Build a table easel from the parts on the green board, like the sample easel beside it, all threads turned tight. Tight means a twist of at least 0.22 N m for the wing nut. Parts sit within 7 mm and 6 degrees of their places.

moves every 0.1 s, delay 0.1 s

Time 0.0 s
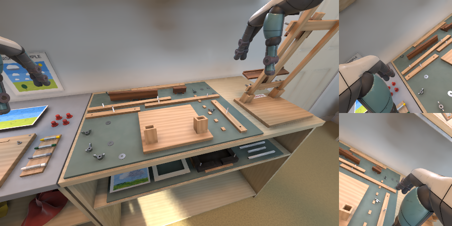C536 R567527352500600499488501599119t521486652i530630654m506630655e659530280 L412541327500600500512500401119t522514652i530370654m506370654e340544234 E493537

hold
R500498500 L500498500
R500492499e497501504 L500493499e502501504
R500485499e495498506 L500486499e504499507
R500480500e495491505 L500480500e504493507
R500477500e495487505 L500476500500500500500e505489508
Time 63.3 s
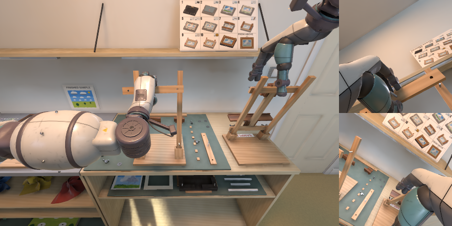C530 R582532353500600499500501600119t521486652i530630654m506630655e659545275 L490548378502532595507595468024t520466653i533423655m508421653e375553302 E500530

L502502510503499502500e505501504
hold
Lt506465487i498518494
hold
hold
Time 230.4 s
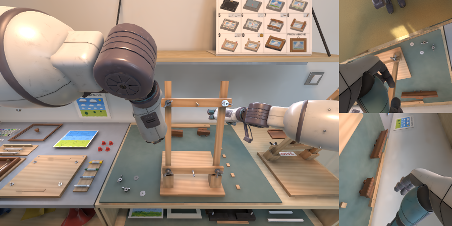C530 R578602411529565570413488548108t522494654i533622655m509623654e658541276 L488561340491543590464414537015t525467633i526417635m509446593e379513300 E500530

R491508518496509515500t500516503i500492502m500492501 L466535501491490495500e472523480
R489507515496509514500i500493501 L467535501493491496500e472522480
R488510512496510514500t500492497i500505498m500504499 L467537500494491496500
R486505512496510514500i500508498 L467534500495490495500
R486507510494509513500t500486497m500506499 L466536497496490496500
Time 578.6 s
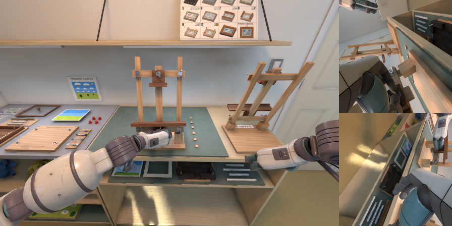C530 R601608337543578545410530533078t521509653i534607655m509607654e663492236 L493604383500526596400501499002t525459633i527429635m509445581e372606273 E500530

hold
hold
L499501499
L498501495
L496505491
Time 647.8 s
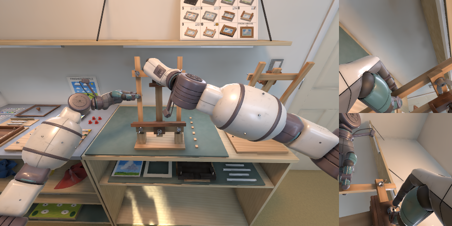C530 R492536398499527596427434518006t520539653i524576655m509554593e619567309 L466567406600500499499474404001t522457653i524427655m509444578e388615281 E500530

R499500499502509531500
R499500499502509531500e456561495
R499500499502508529500t504502499i500500499
R499500500501508525500t504503499
R499499500501507521500e464530496
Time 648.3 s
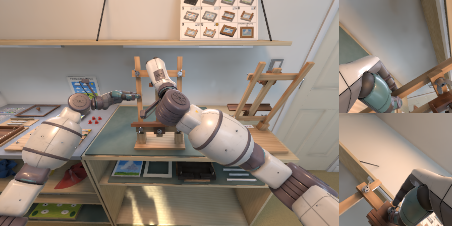C530 R493536398499526596474407525006t520539653i524576655m509554593e600598307 L466567406600500499499474404001t522457653i524427655m509444578e389615281 E500530

R499499499501505516500
R499499499501503510500
R499499499501502505500i499500500
Rt505504500
hold
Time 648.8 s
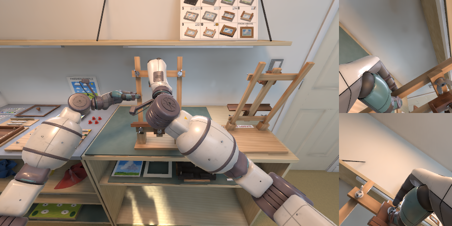C530 R493537398500526597494404526006t520539653i524576655m509554593e588608305 L466567406600500499499474404001t522457653i524427655m509444578e389615281 E500530

hold
R499499499500502507500t505504499
R499499499499505517500
R498500500499507524500t505505499e456522495
R498501500500507526500
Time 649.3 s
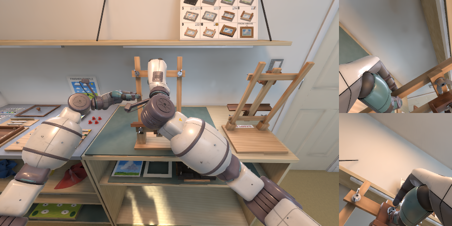C530 R493537398500527596510404527006t521539653i524577655m509554593e582612304 L465567406600500499499474404001t522457653i524427655m509444578e388615281 E500530

R499501499500508527500e458512497
R499501499500508528500t506505499i500499500e464503502
R499501499501508527500i500498500e462502501
R499501500501508527500e459502500
R498500500500508528500i500497499e464494505
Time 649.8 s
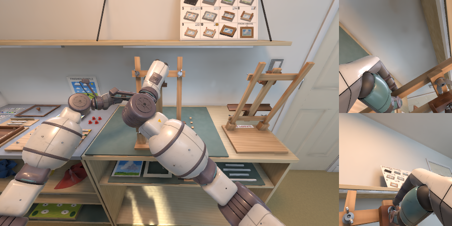C530 R492538398499527596557421522005t521540653i524578655m509554593e562618303 L466567406600500499499474404001t522457653i524427655m509444578e389615281 E500530

R499500500500509528500e468489507
R499500500499508525500t507504499i500496499e476484510
R499500500499507522500e487480513
R500500500500505518500t508504499i499495499e495479514
R500500500500504515500e498482512
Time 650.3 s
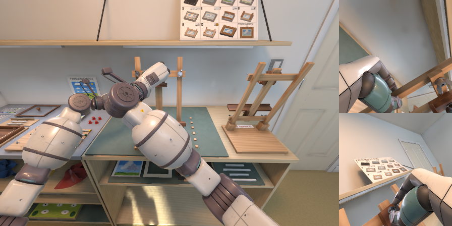C530 R492538398500526596587453513006t519540653i524578655m509554593e550612307 L466567406600500499499474404001t522457653i524427655m509444578e389615281 E500530

R500500500499503510500t509504499e498487509
Rt510505499i500495499
Ri500495499
hold
Rt511505499i500494498
R499501500500498495500
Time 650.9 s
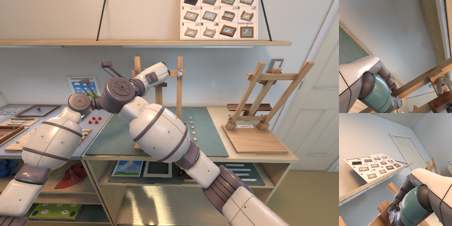C530 R492537398501527596592462510006t519539653i524577655m509554593e550606310 L466567406600500499499474404001t522457653i524427655m509444578e389615281 E500530

R499501500500496485500t511506499
R500501500500494478500e536494504
R500500500499493475500t509505499
R500500500499492475500
R499499499500492475500t504503500e541489502
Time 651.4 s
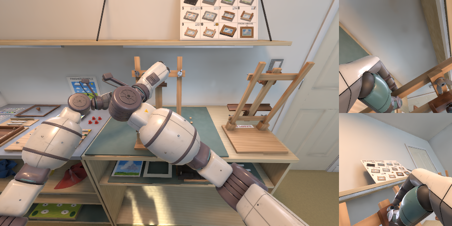C530 R492538398501527596576437517003t526542653i524576655m509554593e563604312 L465567406600500499499474404001t522457653i524427655m509444578e388615281 E500530

R500498497500494482500t502502500
R500498494500497492500t500501500
R499497491t498501500i499499500
R499497490t497501500i499503501
R503499491t495498500i499504501
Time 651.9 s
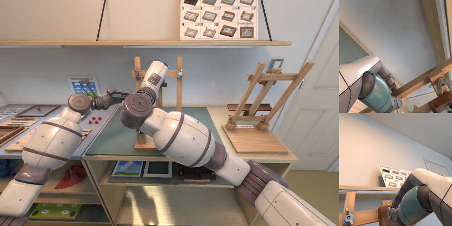C530 R492537396501527596555420522000t528543653i524571654m509554593e575601312 L466567406600500499499474404001t522457653i524427655m509444578e389615281 E500530

R508501492t495497500e509501498
R511502492t496497500
R512502491i500501500
R508502493
hold
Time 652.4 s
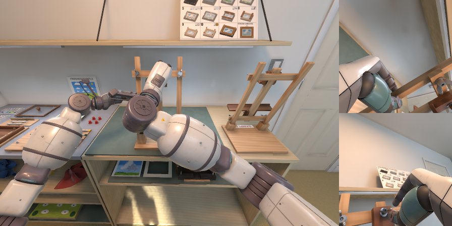C530 R496537391500527596555420522004t522541653i524575655m509554593e579603311 L466567406600500499499474404001t522457653i524427655m509444578e389615281 E500530

R500500500
hold
R500500500
R500501498500499497500
R500503496500497493500
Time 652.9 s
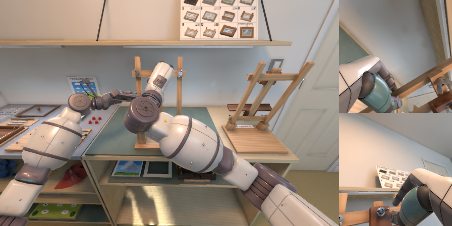C530 R497537390500527596555420522004t522540653i524576655m509554593e580603310 L466567406600500499499474404001t522457653i524427655m509444578e389615281 E500530

R500506494501496488500e524494497
R500508491501495484500e531492496
R500509490501494482500e533491495
R500510490501493482500e534490494
R499509490501493482500e533488494
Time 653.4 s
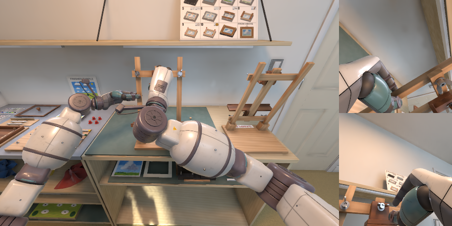C530 R497541387499526597534409524004t522540653i524576655m509554593e592600309 L466567406600500499499474404001t522457653i524427655m509444578e389615281 E500530

R499509490501493482500e532488493
R499510491501494481500e531486493
R499511491501494481500e530484493
R499510491501494482500e530482494
R500510491501494482500
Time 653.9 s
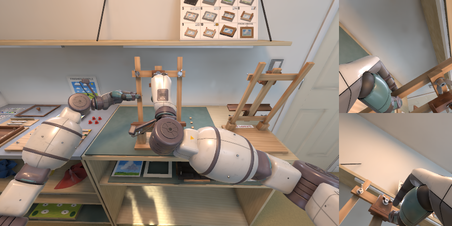C530 R496546382497524597498403524004t522540653i524576655m509554593e608594305 L466567406600500499499474404001t522457653i524427655m509444578e389615281 E500530

R500510492501494482500
R499510492501494481500
R499510493501494481500e525477494
R499510493501494482500e524475494
R499510494501494482500e522476494
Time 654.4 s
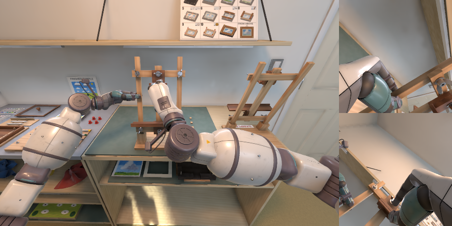C530 R495551377495522597463409519004t522540653i524576655m509554593e621584302 L466567406600500499499474404001t522457653i524427655m509444578e389615281 E500530

R499511495501494482500e520477494
R499510495501494481500e518476495
R500510495501494481500e517475495
R500510495502495482500e515475496
R499510496502495482500
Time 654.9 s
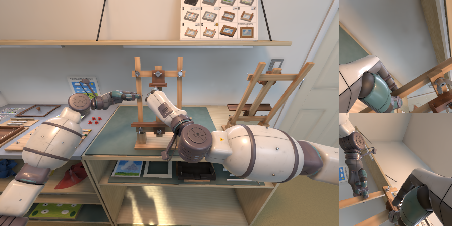C530 R495556374493521598433427511004t522540653i524576655m509554593e631572299 L466567406600500499499474404001t522457653i524427655m509444578e389615281 E500530

R499510496501495481500
R499510496501495481500
R500510496502495481500e507470499
R499511497502495482500e505468500
R499511497501496482500
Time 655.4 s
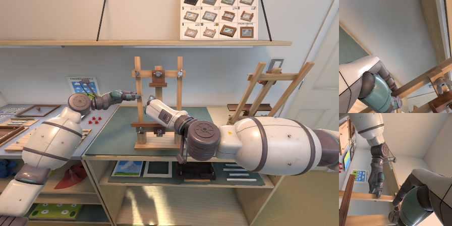C530 R494562372491519598411454501004t522540653i524576655m509554593e636558298 L466567406600500499499474404001t522457653i524427655m509444578e389615281 E500530

R499511497501496481500
R499511497502496481500
R499510497502496481500e497463503
R499511497502496481500e493460504
R499511498502497481500
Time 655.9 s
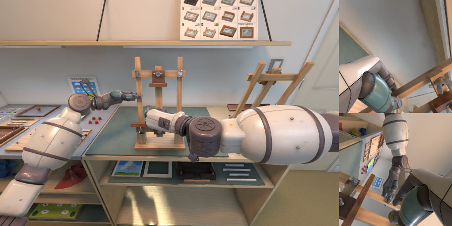C530 R493568370490517598401487492004t522540653i524576655m509554593e636542299 L466567406600500499499474404001t522457653i524427655m509444578e389615281 E500530

R499512498501497481500
R499511498501497481500
R499511498502497481500
R499511498502497481500e480458505
R499512498502498481500e477454505
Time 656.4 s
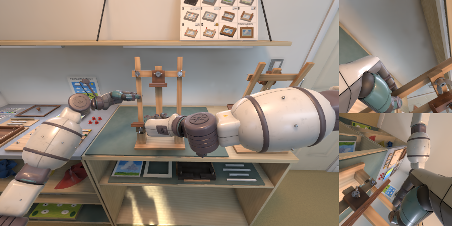C530 R492574369489515598403522486004t522540653i524576655m509554593e630523302 L466567406600500499499474404001t522457653i524427655m509444578e389615281 E500530

R499511498502498481500e473456505
R499512498502498481500
R499511498502498481500
R499513498501499480500e468469506
R499512498502499480500e472480507
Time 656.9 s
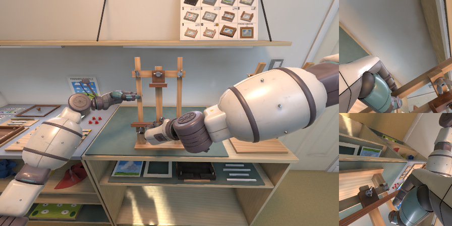C530 R492580368489513599418554484004t522540653i524576655m509554593e617502304 L466567406600500499499474404001t522457653i524427655m509444578e389615281 E500530

R499513498502499481500e476493509
R499512498502499481500e479499510
R499513498502499481500e475496510
R499513498502499481500e474497510
R498513498502499481500e473499511
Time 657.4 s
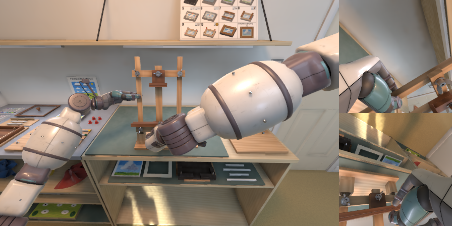C530 R491587367491512599442580485004t522540653i524576655m509554593e604497309 L466567406600500499499474404001t522457653i524427655m509444578e388615281 E500530

R498513498502500481500e474503512
R499513498502500480500e471503512
R500514498502500480500e464496509
R499512500502500481500e461491507
R499513500502501481500e466503510
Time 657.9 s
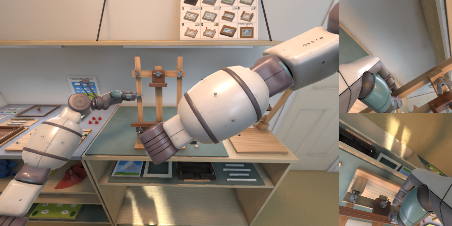C530 R490594366493511599475596488004t522540653i524576655m509554593e589497314 L466567406600500499499474404001t522457653i524427655m509444578e388615281 E500530

R499512503502501481500e475518513
R500513506502501481500e483529515
R500512509501501482500e484528513
R499509513501501483500e484525511
R499506514501501486500e487520508
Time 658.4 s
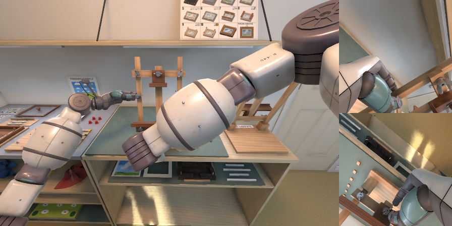C530 R490601368497510599509599491004t522540653i524576655m509554593e576505320 L466567406600500499499474404001t522457653i524427655m509444578e389615281 E500530

R499504513501501491500e491517506
R500503509501501495500e496511504
hold
Lt504478493
hold
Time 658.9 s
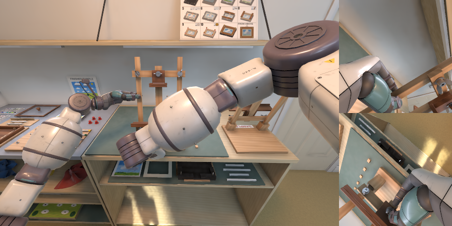C530 R490603374499509600525597492004t522540653i524576655m509554593e572512323 L466567406600500499499474404001t522457653i524427655m509444578e389615281 E500530

hold
R500501504500500495500e499510503
R499502509500500492500e500519505
R499504513500500494500e504523505
R500505514e509525505
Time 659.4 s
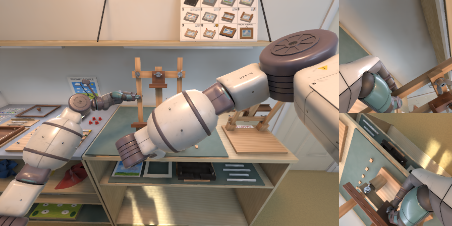C530 R490604376500509600530595492004t522540653i524576655m509554593e572516325 L466568406600500499499474404001t522457653i524427655m509444578e389615281 E500530

R500502510e507515502
Re503505501
hold
hold
hold
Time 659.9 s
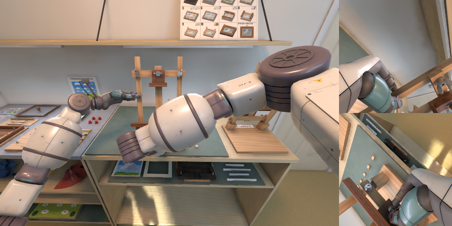C530 R490604379500509600532594491004t522540653i524576655m509554593e574522325 L466567406600500499499474404001t522457653i524427655m509444578e389615281 E500530

hold
R500500500500501513500
R500499500500502526500
R502499500500502531500
R501499500500502531500
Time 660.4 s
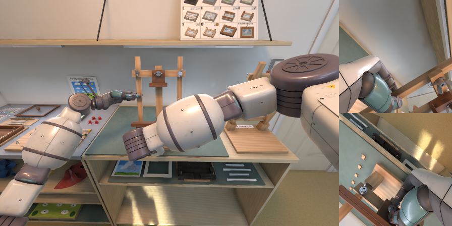C530 R490604379501509600509599491005t521540653i524576655m509554593e582526325 L466567406600500499499474404001t522457653i524427655m509444578e389615281 E500530

R500498500500502532500
R500499500500502532500
R500499499501501532500e542532485
R500499499501501532500
R500499499501501532500t502501500
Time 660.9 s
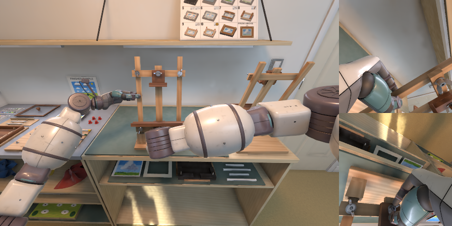C530 R491603380501509600453588492006t520540653i524577655m509554593e604541319 L465567406600500499499474404001t522457653i524427655m509444578e388615281 E500530

R500499499501502531500i499498500
R500500499501501528500
R500500499501501524500
R500500500501500519500
R499500500501500514500i500498500
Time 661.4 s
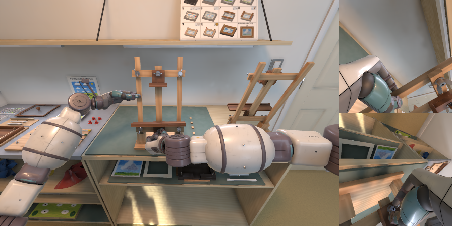C530 R491603380501510600417555495006t520539653i523577655m509554593e620562309 L466567406600500499499474404001t522457653i524427655m509444578e389615281 E500530

R499500499501500508500t503502500
hold
Ri500498499
R500500500t504503500
R500500500500500502500
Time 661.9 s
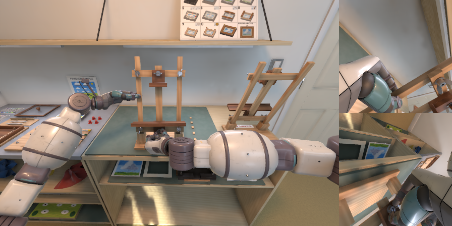C530 R491603380500509600412547496006t520539654i524576655m509554593e623569306 L466567406600500499499474404001t522457653i524427655m509444578e389615281 E500530

R500500500500501508500t504504499e504513493
R501500501501502515500
R502500501501502518500i499499499
R502500500501501519500t503504499
R501500500501501520500e506537479
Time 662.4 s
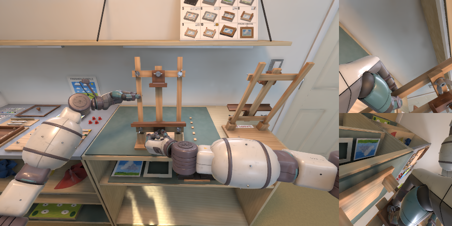C530 R492604380501509600404528498005t521540653i524576655m509554593e625579301 L466567406600500499499474404001t522457653i524427655m509444578e389615281 E500530

R501500500501502520500
R500500500501502520500
R500500500501501520500t504503500i500497500
R500500500501501520500
R500500500502502520500t502504499i500497499
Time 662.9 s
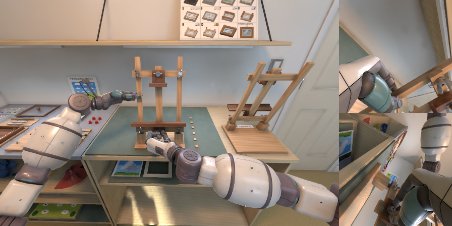C530 R492604380501510599400493501005t520540653i524577655m509554593e626598290 L466567406600500499499474404001t522457653i524427655m509444578e389615281 E500530

R500500500502502520500t502507498i501493498m500500497
R499499500502502520500t503506498i501494498m500499496e483547470
R500499500501502520500t503504499i500495499
R500499500501502520500i500496499m500500496
R500499499502502518500t504506499i500495499m500500496
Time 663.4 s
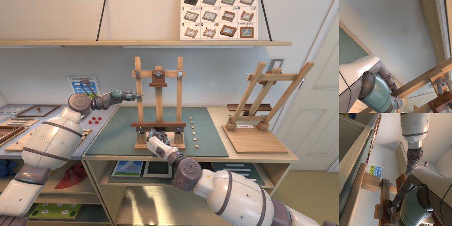C530 R493605380501511599409459505004t517540653i524576655m509554589e619621276 L466567406600500499499474404001t522457653i524427655m509444578e389615281 E500530

R500499500502502515500m500500496
R500498500501502512500m500500496
R500498500501501509500t506505500i500496499m500501497
R500499500501501506500t505504500i499497499m500501499
Rt506503500i499498499m500500501
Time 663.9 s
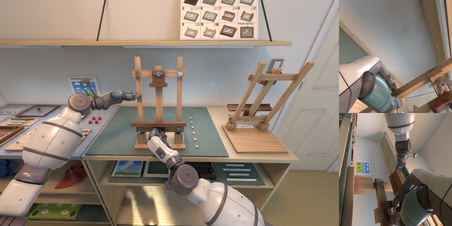C530 R493605380501510599420440507005t516540653i525575655m509554583e608637264 L466567406600500499499474404001t522457653i524427655m509444578e389615281 E500530

Rt506503500i499499500m500500503
Rm500500504
R501498499501500499500t506502500i499499500m500500504
R500498500501499490500m500500503e520477520
R500498500500498481500i499500499m500500502
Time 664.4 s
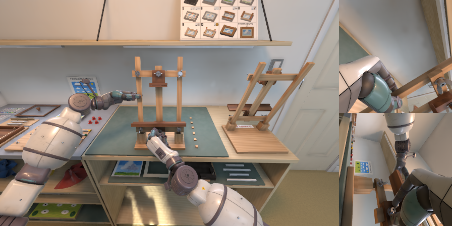C530 R492605380501510600419442507005t516539653i525575655m509554588e607638263 L466567406600500499499474404001t522457653i524427655m509444578e389615281 E500530

R501499500499498476500m500500502
R501500499499497474500
R500500499499497474500t502504500i500499500e526437541
R500500499498498476500t501507499i500495499m500500499
R501499497498499485500t501499500i500501500m500500503
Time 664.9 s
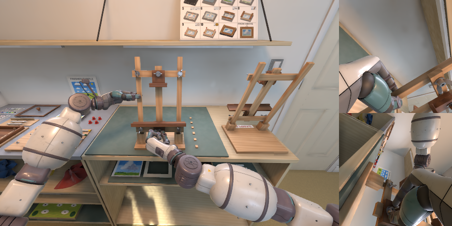C530 R492604380501508600402482503003t521542653i524575654m509554590e623611283 L466567406600500499499474404001t522457653i524427655m509444578e389615281 E500530

R500498493498499494500
R500498490i499503501
R500496491
R500492492
R499488493
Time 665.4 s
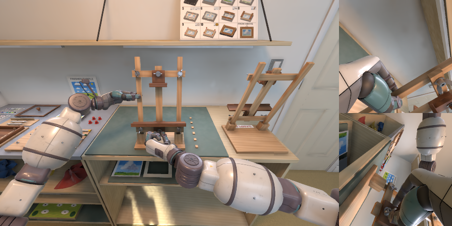C530 R492603376501510600400492502005t522540653i524576655m509554593e626602288 L466567406600500499499474404001t522457653i524427655m509444578e389615281 E500530

R498487494
R498487494
R499491496
hold
hold
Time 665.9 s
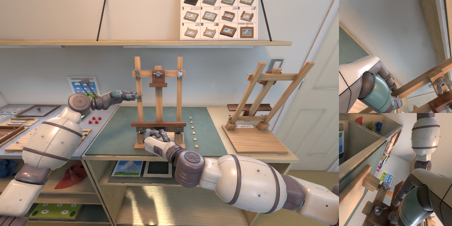C530 R492597374501510599400492502005t522540653i524576655m509554593e627599290 L466567406600500499499474404001t522457653i524427655m509444578e389615281 E500530

hold
Rt500497500i500503500 Lt502489497i502512496
Rt499493500i499507500 Lt499500500i500501500
Rt500490500i499510500 Lt500501500i500499500
Rt500489500i499511500
Rt500489500i498511499 Lt501500500i500500499
Rt500489500i499511499 Lt501501500i500500499
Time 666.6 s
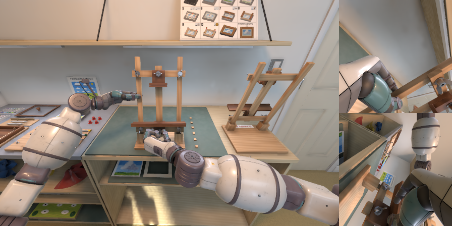C530 R492597374501510600400492502019t521531653i523586655m509554593e627599290 L466567406600500499499474404004t522459654i524425655m509444578e389615281 E500530

Rt500490500i499509500 Lt500505500i499496500m500500501
Lt500510499i499491500m500500502
Lt499511500i498488500m500501508
Lt500511500i499488500m500503508
Lt500510500i499490500m500502509
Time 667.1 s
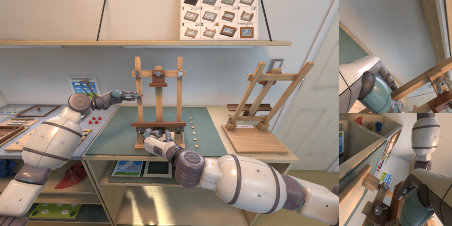C530 R492597374501510600400492502037t521518653i521598655m509554593e627599290 L466567406600500499499474404017t522467653i523417655m509445581e389615281 E500530

Lt500510500i499490500m500500507
Lt499509500i499492500m500499506
Lt500506500
Lt500503500
hold
